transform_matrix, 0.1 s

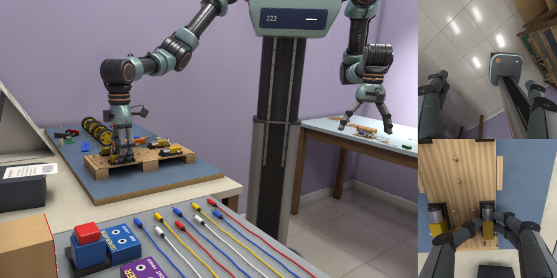R 499 -491 77, 1 2 -100, 75 66 2, 17, tips 0 -17 145, 12 16 147, -12 17 147. L 257 253 147, 0 0 -100, 0 -100 0, 126, tips 0 75 145, 12 -74 147, -12 -74 147. Base. Camera 1361 -149 379, -96 -10 -27, -12 99 4
right matrix: -0.662 0.750 0.006 0.499 0.750 0.662 0.021 -0.491 0.011 0.018 -1.000 0.077; gripper: 0.017; thumb: 0.000 -0.017 0.145; index: 0.012 0.016 0.147; middle: -0.012 0.017 0.147
left matrix: 1.000 -0.004 0.001 0.257 -0.004 -1.000 0.002 0.253 0.001 -0.002 -1.000 0.147; gripper: 0.126; thumb: 0.000 0.075 0.145; index: 0.012 -0.074 0.147; middle: -0.012 -0.074 0.147
base: 0.000 0.000 0.000

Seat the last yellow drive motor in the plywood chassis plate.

right matrix: -0.662 0.750 0.006 0.499 0.750 0.662 0.020 -0.491 0.011 0.018 -1.000 0.076; gripper: 0.024; thumb: 0.000 -0.021 0.145; index: 0.012 0.020 0.147; middle: -0.012 0.021 0.147
